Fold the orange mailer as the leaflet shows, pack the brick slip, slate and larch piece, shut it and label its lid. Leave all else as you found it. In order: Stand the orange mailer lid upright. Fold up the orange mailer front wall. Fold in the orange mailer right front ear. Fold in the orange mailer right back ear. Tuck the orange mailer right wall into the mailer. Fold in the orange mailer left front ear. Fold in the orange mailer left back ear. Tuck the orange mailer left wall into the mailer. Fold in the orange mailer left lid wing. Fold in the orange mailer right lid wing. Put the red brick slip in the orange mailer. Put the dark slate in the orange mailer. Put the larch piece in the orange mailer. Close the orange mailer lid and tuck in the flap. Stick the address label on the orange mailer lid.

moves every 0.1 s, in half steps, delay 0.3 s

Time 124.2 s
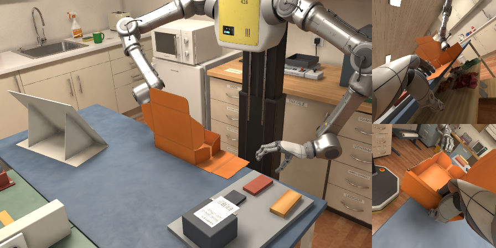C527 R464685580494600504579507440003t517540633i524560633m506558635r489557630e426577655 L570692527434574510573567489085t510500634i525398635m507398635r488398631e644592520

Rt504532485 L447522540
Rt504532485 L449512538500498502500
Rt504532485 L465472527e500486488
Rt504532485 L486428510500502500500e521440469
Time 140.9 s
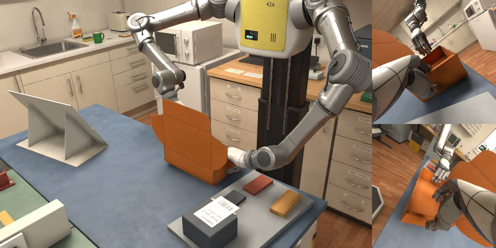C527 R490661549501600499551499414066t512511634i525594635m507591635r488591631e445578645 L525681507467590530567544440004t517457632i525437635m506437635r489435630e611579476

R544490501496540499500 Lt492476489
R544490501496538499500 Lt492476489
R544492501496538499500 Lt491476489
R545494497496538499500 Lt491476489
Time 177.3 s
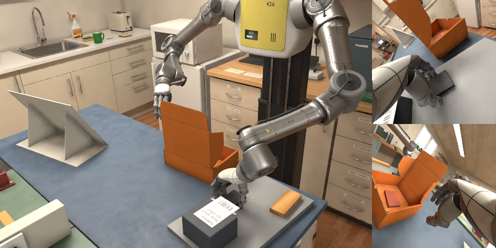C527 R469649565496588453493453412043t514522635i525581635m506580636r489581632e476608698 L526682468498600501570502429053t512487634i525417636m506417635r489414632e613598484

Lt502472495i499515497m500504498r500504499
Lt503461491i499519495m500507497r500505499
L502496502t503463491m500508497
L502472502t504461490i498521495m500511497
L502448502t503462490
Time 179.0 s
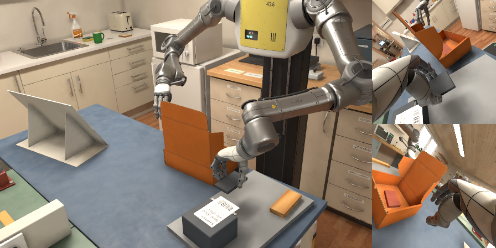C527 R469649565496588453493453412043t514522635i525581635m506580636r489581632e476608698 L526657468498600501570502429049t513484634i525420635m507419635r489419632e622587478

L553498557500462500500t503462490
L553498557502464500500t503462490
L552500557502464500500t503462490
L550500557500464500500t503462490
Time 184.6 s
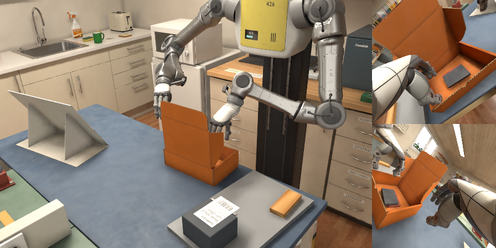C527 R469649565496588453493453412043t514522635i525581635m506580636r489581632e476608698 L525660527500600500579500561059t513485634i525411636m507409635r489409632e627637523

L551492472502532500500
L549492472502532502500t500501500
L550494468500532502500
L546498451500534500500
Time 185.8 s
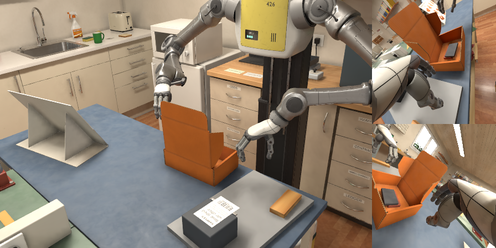C527 R469649565496588453493453412043t514522635i525581635m506580636r489581632e476608698 L553660494499600500599501487073t511494634i525405636m507404635r489403632e664591490

L541506422500536500500
L532514438500534500500
L524524451500530500500
L521530459500528500500
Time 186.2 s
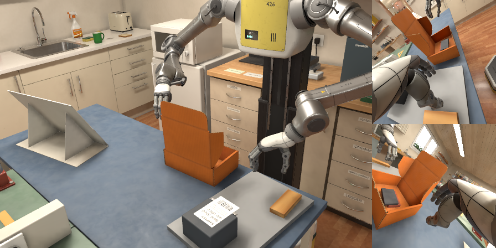C527 R469649565496588453493453412043t514522635i525581635m506580636r489581632e476608698 L561661479498600501593502463073t511494634i525405636m507404635r489403632e663576483

L521532461500528500500
L521532461500530498500
L518530462500528498500
L512518478500516498500
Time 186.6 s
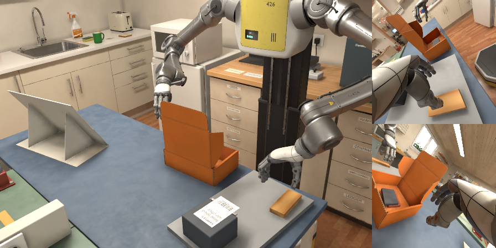C527 R469649565496588453493453412043t514522635i525581635m506580636r489581632e476608698 L567668467497600501581503442073t511494634i525405636m507404635r489403632e657578482

hold
L502498502498500500500
hold
L502502502t500499500i500501500m500501500r500501500
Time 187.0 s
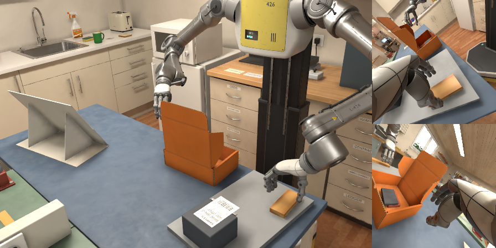C527 R469649565496588453493453412043t514522635i525581635m506580636r489581632e476608698 L569672462498600502573503432073t511494634i525405636m507404635r489403632e652582481

L502524498t500496500i500502500
L502548498t500499500i500501500
L502548500t500496500i500502500m500501500r500502500
L502532500t500501500i500501500m500501500
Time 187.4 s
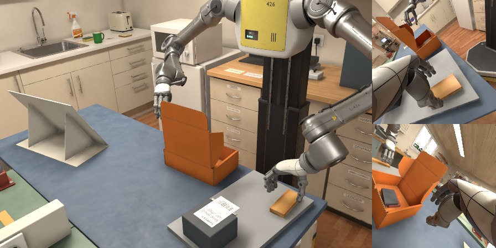C527 R469649565496588453493453412043t514522635i525581635m506580636r489581632e476608698 L569674461498600502573503432071t511493634i525405636m507405635r489404632e652584481

L502514502t500501500
Lt500501500
hold
Lt500499500i500501500m500502500r500501500
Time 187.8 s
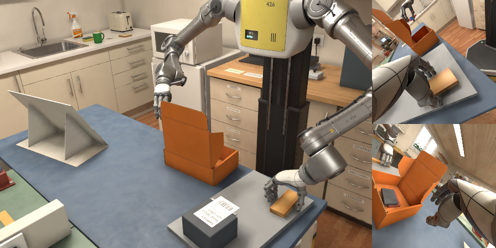C527 R469649565496588453493453412043t514522635i525581635m506580636r489581632e476608698 L569682461498600502573503432068t512491634i525407636m507406635r489406632e649589483

Lt501495500i500505500m500505500r500505500
Lt501492500i500508500m500508500r500508500
L502500502t502489500i500510500m500510500r500510500
Lt502489500i500511500m500511500r500511500
Lt502489500i500511500m500511500r500511500
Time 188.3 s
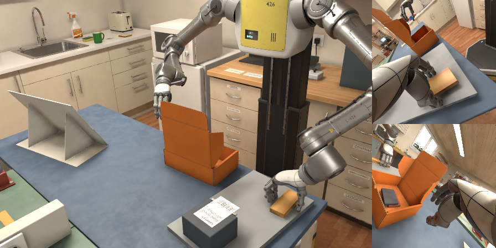C527 R469649565496588453493453412043t514522635i525581635m506580636r489581632e476608698 L569682461498600501573502432067t512491634i525408636m507408635r489407632e649589483

Lt502490500i500511500m500511500r500511500
Lt500494499i500502499m500500499r500501499
Lt501479496i499508497m500502498r500503499
Lt503465491i499514495m500505497r500505498
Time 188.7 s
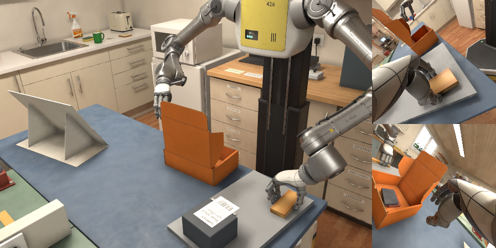C527 R469649565496588453493453412043t514522635i525581635m506580636r489581632e476608698 L570682461498600501573502432046t513484634i525421636m507421636r489421632e649589483

L502496502t503463490i498518495m500508497r500505499
L500472502t503463489i498520495m500511497
L500448502t503464490
L502456502t503464490e508472491
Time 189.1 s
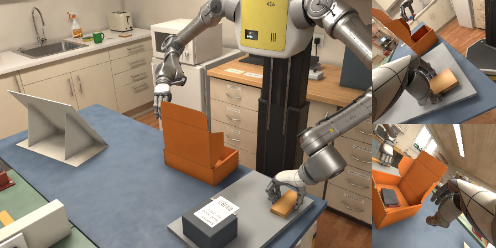C527 R469649565496588453493453412043t514522635i525581635m506580636r489581632e476608698 L570682461498600501573502432044t513482634i525421635m507421635r489421631e649588483

Lt503464490i499521495
Lt503464490
L500498502t503464490
L499494504500498500500t503463490
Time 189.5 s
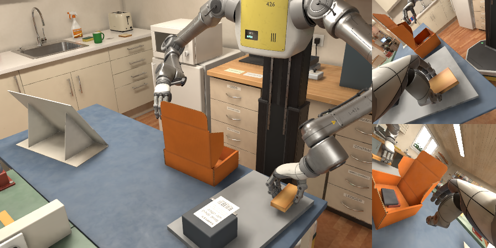C527 R469649565496588453493453412043t514522635i525581635m506580636r489581632e476608698 L570675461498600501573502432044t513482634i524422635m507421635r488421631e652584481

L493480519500488500500t503463490
L484464536500478500500t503463490
L481456543500472500500t503463490
L481456543500472500500t503463490
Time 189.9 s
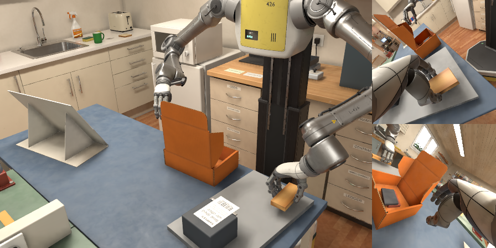C527 R469649565496588453493453412043t514522635i525581635m506580636r489581632e476608698 L569674462498600502574502433044t513482634i525422635m507421635r489421631e653582481

L481458543500472500500t503463490
L478460545500470500500t503463490
L472472558500468500500t503463490
L466484573500464500500t503463490
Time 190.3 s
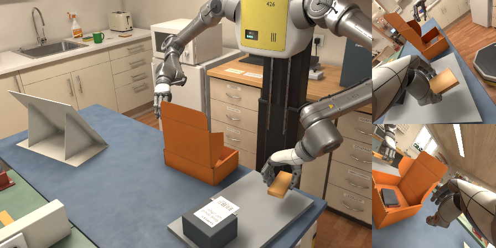C527 R469649565496588453493453412043t514522635i525581635m506580636r489581632e476608698 L566666469499600501585502447044t513482634i525422635m507421635r489421631e658577482

L460492583502462500500t503463490
L458492584502462502500t503463490
L458492582500462502500t503463490
L461494581498460500500t503463490
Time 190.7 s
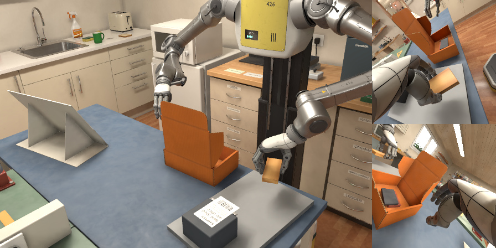C527 R469649565496588453493453412043t514522635i525581635m506580636r489581632e476608698 L559660483500600501596501472044t513482634i525422635m507421635r489421631e663578484

L461494581498460500500t503463490
L459494578498462500500t503463490
L459494578500460500500t503463490
L459494578500460500500t503463490
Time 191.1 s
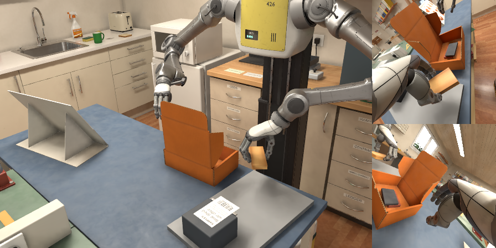C527 R469649565496588453493453412043t514522635i525581635m506580636r489581632e476608698 L550659500499600501600501500044t513482634i525422635m507421635r489421631e661598492

L452498571498464500500t503463490
L443504562498468498500t503463490
L440508555499472496500t503463490
L437508553498472498500t503463490
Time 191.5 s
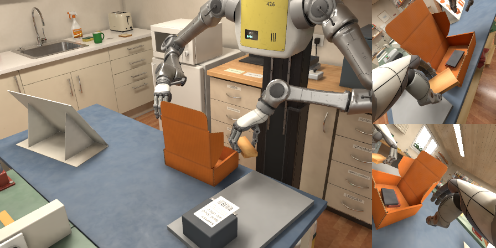C527 R469649565496588453493453412043t514522635i525581635m506580636r489581632e476608698 L541657516499600501596501528044t513482634i525422635m507421635r489421631e649620504

L424514544498468498500t503463490
L407518538498466498500t503463490
L395520534498466498500t503463490
L400524528500468500500t503463490m499510498e383516558
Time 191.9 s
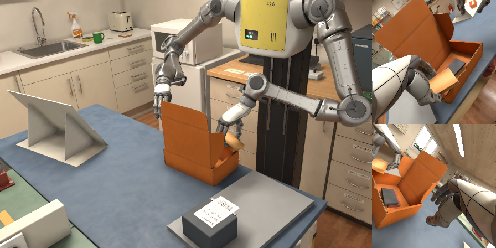C527 R468649565496588453493453412043t514522635i525581635m506580636r489581632e476608698 L527659527499600500588500548044t513482634i525422635m507421635r489421631e629633517

L437536516500478500500t503463490e431506535
L476548500t503463489
L497556491t503463489
L500554490t503463490
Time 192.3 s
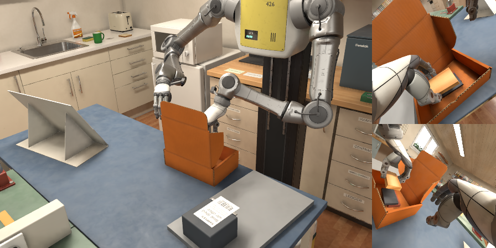C527 R468649565496588453493453412043t514522635i525581635m506580636r489581632e476608698 L506664534500600501574499568044t513482634i525422635m507421635r489421631e607637528

L499542494t503463490
L500526498t503463490
L502518500t503463489
L504518501t502472494i498515497m500508498r500504499
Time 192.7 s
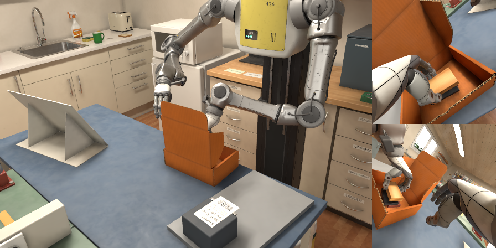C527 R469649565496588453493453412043t514522635i525581635m506580636r489581632e476608698 L504675532500600500573499569044t513482634i525422635m507421635r489421631e608638529

Lt501490499i499505499m500503499r500501500
Lt500501500i500499500m500499500r500499500
L504502499
Lm500499500r500499500
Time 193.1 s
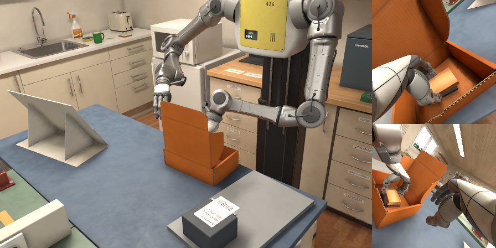C527 R468649565496588453493453412043t514522635i525581635m506580636r489581632e476608698 L504679533500600500573500569044t513482634i525422635m507421635r489421631e609639530

Lt500500499i500499500m500499500r500499500
Lt500502500i500497500m500497500r500497500
Lt499504500i500493500m500494500r500493500
L502498500t499504500i500492500m500493500r500492500
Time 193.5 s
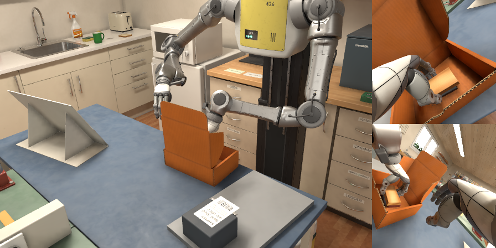C527 R468649565496588453493453412043t514522635i525581635m506580636r489581632e476608698 L504679532500600500573500569049t513484634i525419635m507419635r489419632e609639530

Lt500502500i500495500
Lt500499500r500498500
hold
L504494501
L506468503e493496491
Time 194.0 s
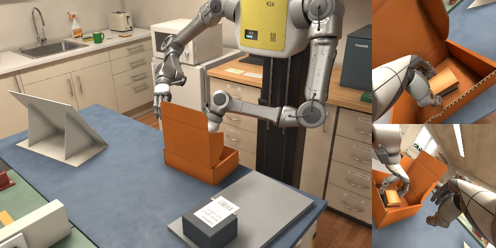C527 R468649565496588453493453412043t514522635i525581635m506580636r489581632e476608698 L504679532500600500573500569059t512488634i525412636m507412635r489412632e609639530

L509440508e490494488
L509424510e485492490
L509428510e483492493
L507454507
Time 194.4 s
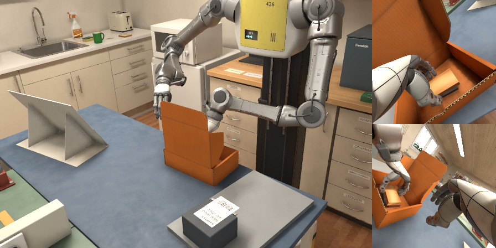C527 R468649565496588453493453412043t514522635i525581635m506580636r489581632e476608698 L505673533500600500573500569058t513487634i525412635m507412635r489411632e608638529

L504482503
hold
hold
R484460485508508499500i500499500 L517496497497514504500t500501500i500498500m500499500r500498500
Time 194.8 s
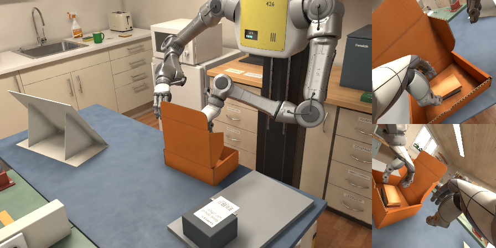C527 R468649565496588453493453412043t514522635i525581635m506580636r489581632e476608698 L506663534500600500573500569058t513487634i525412635m507412635r489411632e606637528

R466424470514516498500t499496499i500503500m500504500r500504500 L529492495497528508500t499504500i500496500m500496500r500496500
R459406463519518497500t499493499i500506500m500507500r500507500 L536492492497534508500
R464410460519518497500t498490500i500510500m500510500r500510500 L536494492499534508500
R478424446519518497500t499491500i500509500m500509500r500509500 L536492492499536508500
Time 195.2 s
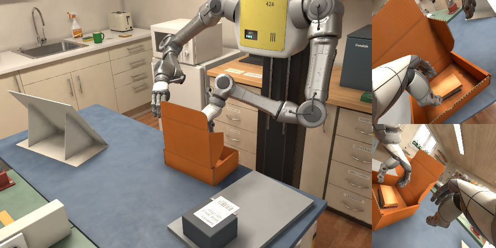C527 R464642563495591458487458410044t514521635i525581635m506581636r489581632e470605693 L508663534498600499579503561061t512488634i525410636m507411635r489410632e611637525

R497440431519518497500 L535492494499536508500e559472449
R509446420519518497500 L535492494499534508500e557466450
R513448419519518497500 L535492494499534508500
R536466431512512498500 L535492494499534508500
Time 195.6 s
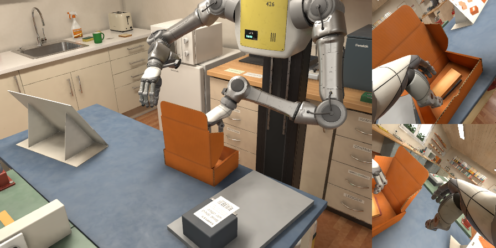C527 R459627552493596472474471408065t512510634i525591635m506592636r489592632e457597676 L515661532492600498592508539066t512490634i525408635m507408635r489408632e624632515

R560486443506506499500 L535492494499534508500
R571494449 L535490494499534508500
R573494451500502500500 L536494492498534510500
R571496449502502500500 L541504484500530514500
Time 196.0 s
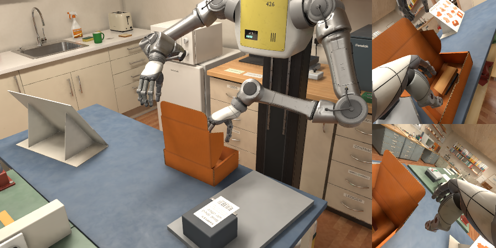C527 R465620537493598482465481408066t512510634i525592635m506592636r489593632e454598652 L521660531486599499598514515066t512490634i525408635m507408635r489408632e636625506

R571498449502502500500e520514412 L548514477503524519500
R571498449502502500500e524510415 L551520474506522523500
R568496454e527510421 L551520474506522525500
R543496473500502498500 L551520474504520525500
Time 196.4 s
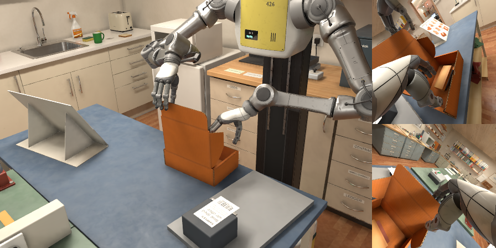C527 R480619526493598483463482409066t512510634i525592635m506592636r489593632e458602634 L529660528477597502597523493066t512490634i525408635m507408635r489408632e650616501

R515498492 L551520476504520523500
L548520477504520523500
L544522477505520521500
L529528484504512513500
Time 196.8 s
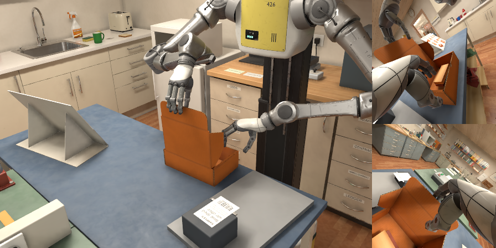C527 R490619519494599484462483409066t512510634i525592635m506592636r489593632e461604623 L539665522461591510589540479066t512490634i525408635m507408635r489408632e664607500

L511530494501504504500
L502532502
R501498506 L499530504
R515498523 L499520504
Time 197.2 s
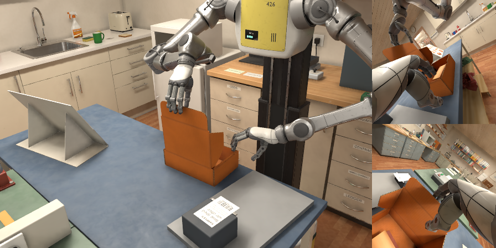C527 R490619519494599484462483409066t512510634i525592635m506592636r489593632e461604623 L545670519452587516582550473066t512490634i525408635m507408635r489408632e667602498

R528500537
R535502544 Lm499503501
R535502546
R537502547 Lm499504501
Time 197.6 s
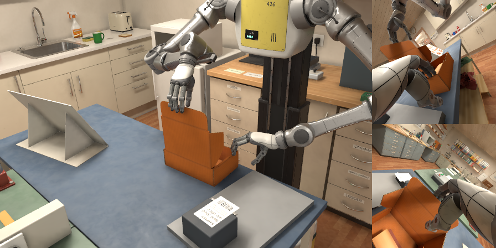C527 R493619523494598484462482409067t512510634i525592635m506592636r489593632e462606625 L545673519451586516581551473068t512490634i525407635m507405635r489408632e667604499

R537502547e506512511 Li499502500
R539510547500500502500e508516515 Lm499505501
R539520547498500502500i500498500
R541526547498498502500 Li500502500m500505501
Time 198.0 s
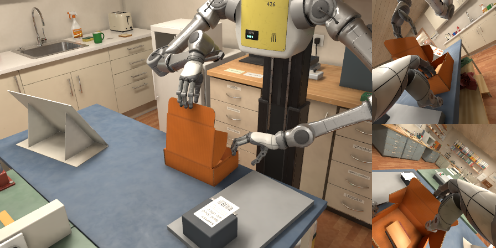C527 R501620532494598483462482409067t512510634i525593635m506592636r489593632e464609628 L545673519451586516581552473068t512491634i525407635m506406635r489408632e667604499

R541528547496498501500 Lm500506501
R533532536493500503500i500496500
R526538525491500505500 Li500502500
R523542518489498504500i501493501 Lm499507501
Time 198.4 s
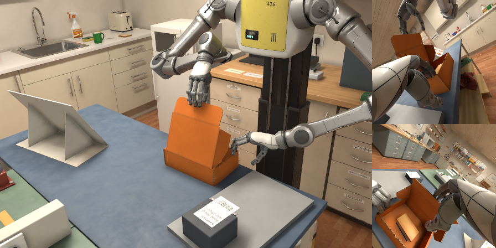C527 R509624541492598480462478410069t512509634i524596635m506592636r489593632e468616634 L545673519451586516581552473067t512491634i525408635m507406635r489408632e667604499

R522546516489498504500e519524544
R519552509485500506500i502493501e521524548 Lm499508501
R514556500478500509500m501498500e524526553
R511560496476498510500i501495500 Li501500500
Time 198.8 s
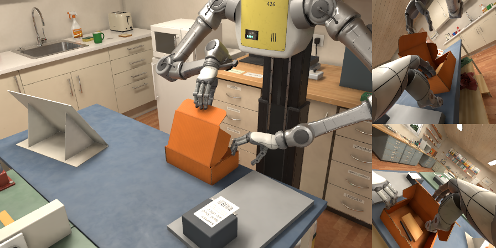C527 R513631545488595471463469412068t512509634i524594636m506594636r489593632e473622643 L545673519451586516581552472067t512491634i524409635m506406635r489408632e667604499

R509560495476498510500m501497500 Lm500508500
R502550490476498510500i500502500m501496500
R492538485476498508500i500504500 Lm500509500
R487532480474498508500m501497500e509504522
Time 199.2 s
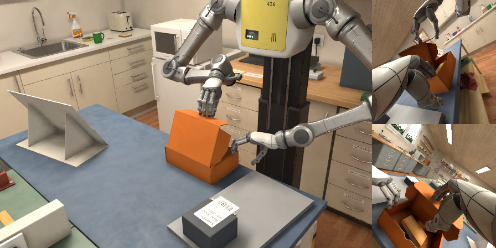C527 R516642544481587455466451420066t512509634i525588636m506595635r489593632e479628653 L545673519451586516581552472067t512491634i525409635m506406636r489408632e667604499

R485530479474498508500e506502513
R478522472478498509500m500501500r500498500
R469514465483498507500i499501500r500497500 Li499499500m500510499
R466508460485500506500r500496500
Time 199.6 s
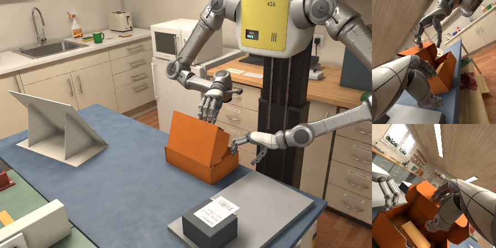C527 R514647540475575439471434431065t512509634i525591636m507590635r489595631e482630659 L545673519451586516581552472067t512491634i525409635m506406636r489408632e666604499

R467502464487500504500
R480482485503500496500r500496501e486490486
R495464507522500489500e479484491
R505452521532500487500r500497500e476482486 Lm499510500
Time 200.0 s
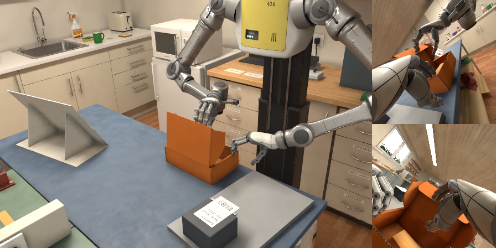C527 R508648532471566431475425439066t512509634i525592636m507591635r489594631e482630656 L545673519451586516581552472067t512491634i524408635m507407635r489408632e666605499

R504450523535500485500m499501501e474480475 L502506502
R496440513533500485500r500501500e464470458 L502490502
R486432502532500487500r500502500e457460438 L502472500m500511499
R482428497534500487500r500502500e453450426 L500456500
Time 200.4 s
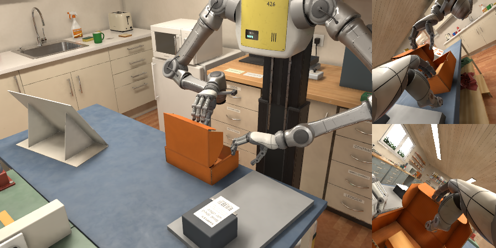C527 R508640536477580445469440426067t512509634i524592636m507592635r489590631e477626653 L545673519451586516581552472067t512491634i524408635m506407635r489408632e667604499

R482432501532498489500e452444435 L502446500m500496500
R468452523514486498500r500501500 L511428492500492500500m500491501
R452478545495474505500 L524408480500484500500
R444492560487468508500 L528398476500482500500
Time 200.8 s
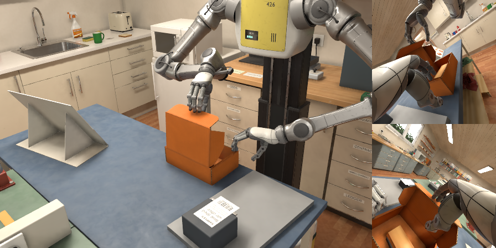C527 R505627536486593465465463414067t512509634i524592636m506593636r489592631e467616641 L545665519453587516582550473062t512491634i524408635m506417635r489408632e668600497

R439496561485464508500 L526404478500484500500
R440498555485464508500e474416638 L515442484500488500500m500499500
R439500553485464508500 L506480491
R439500553485464508500 L500498498500500502500
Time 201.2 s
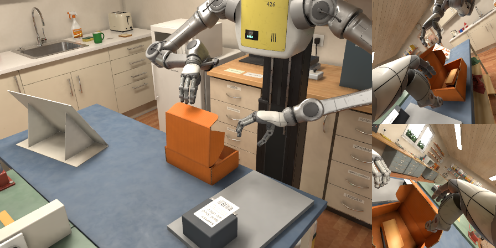C527 R495623546490590458487457411067t512509634i524592636m506593636r489593631e458603665 L550645513452587510585550482066t512491634i524408635m506409636r489408632e679591499

R441500553485464508500
R440498555485466508500
R445500554487468508500 L502498502
R464502537491478505500
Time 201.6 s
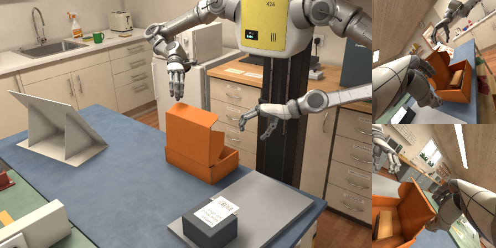C527 R482622556497584447513447416067t512509634i524592636m506593636r489593631e457587688 L551643512451587509585550484066t512491634i524408635m506408636r489408632e681590499

hold
R500502502
hold
hold
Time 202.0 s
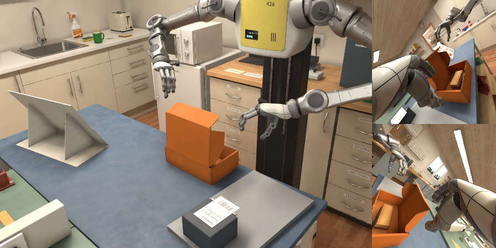C527 R475622563503581441527442423067t512509634i524592636m506593636r489593631e459581696 L551643512451587509585550484066t512491634i524408635m506408636r489408632e681590499

hold
R501500506
R501500506
R501500504
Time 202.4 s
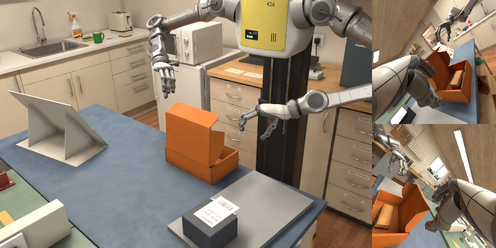C527 R475622563503581441527443423067t512509634i524592636m506593636r489593631e459581697 L551643512451587509585550484066t512491634i524408635m506408636r489408632e681590499

hold
L502498502
hold
R494502497498500502500 L491492492497500504500
R482508489491498503500 L466480470492504513500
R469514479487496504500 L447472451489506518500
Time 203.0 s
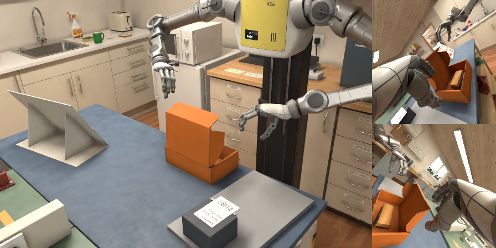C527 R475622564503581441527443423067t512509634i524592636m506593636r489593631e460581697 L551643512451587509585550484066t512491634i524408635m506408636r489408632e681590499

R464516474487496504500 L440468444489506520500
R466516474487496504500 L440468444488506522500
R467516476485496504500 L442466446486508522500
R469516479485496504500 L444466446486506522500
